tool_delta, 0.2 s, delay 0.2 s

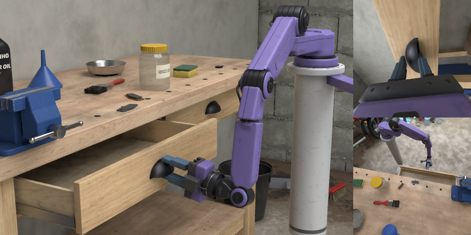R -30 496 1421, -84 -17 52, -14 99 9, 33. Camera 1266, 0 25 97, 100 1 0

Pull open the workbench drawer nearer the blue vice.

R500487433501499500468
